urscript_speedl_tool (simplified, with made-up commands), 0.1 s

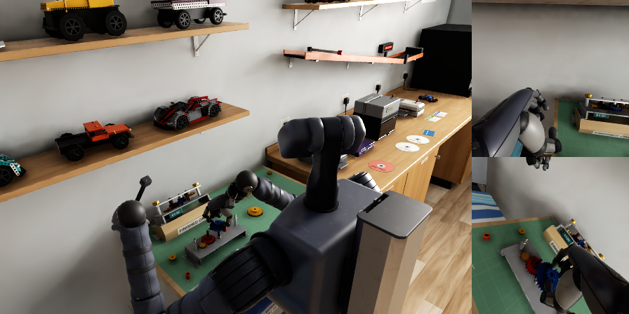R -83 757 954, 0 100 0, -94 0 35, 12, tips 18 28 107, 18 65 108, 6 45 63, -10 42 56, -22 41 51. L -327 657 856, 24 79 56, 92 0 -39, 22, tips 16 -21 106, 17 -72 108, 6 -43 74, -10 -41 66, -21 -39 59. Base. Camera 848, -1 45 89, 100 3 0

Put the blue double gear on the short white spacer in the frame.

right: speedl(in_tool([-0.001, -0.002, 0.022, -0.06, -0.02, -0.04]), a=5)
right: rq_move(255)
right: set_thumb([0.000, 0.000, 0.000])
right: set_index([0.000, 0.000, 0.000])
right: set_middle([0.000, 0.000, 0.000])
right: set_ring([0.000, 0.000, 0.000])
right: set_little([0.000, 0.000, 0.000])
left: speedl(in_tool([0.000, 0.000, 0.000, 0.00, 0.00, 0.00]), a=5)
left: rq_move(196)
left: set_thumb([0.000, 0.000, 0.000])
left: set_index([0.000, 0.000, 0.000])
left: set_middle([0.000, 0.000, 0.000])
left: set_ring([0.000, 0.000, 0.000])
left: set_little([0.000, 0.000, 0.000])
set_base([0.000, 0.000, 0.00])
